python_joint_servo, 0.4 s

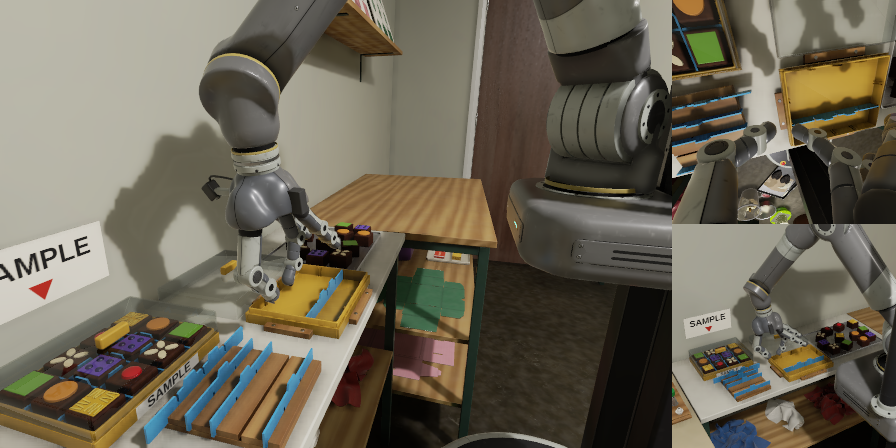R joints -46 31 -20 112 -12 53 112, 491 192 97, -3 -19 -98, -17 -97 19, 20, tips 0 -22 176, 30 124 157, 0 21 178, -30 120 161. Torso joints 705. Camera 241 657 336, 31 -91 -28, -95 -32 0
arm.servo_j([-0.805, 0.538, -0.357, 1.950, -0.213, 0.927, 1.960])
arm.gripper.move(0.020)
arm.move_thumb(0.000, -0.022, 0.176)
arm.move_index(0.030, 0.124, 0.157)
arm.move_middle(0.000, 0.021, 0.178)
arm.move_ring(-0.030, 0.120, 0.161)
torso.move(0.705)

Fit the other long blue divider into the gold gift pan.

arm.servo_j([-0.824, 0.543, -0.221, 1.921, -0.394, 0.814, 1.533])
arm.move_thumb(0.000, -0.023, 0.176)
arm.move_index(0.030, 0.124, 0.158)
arm.move_ring(-0.030, 0.126, 0.156)
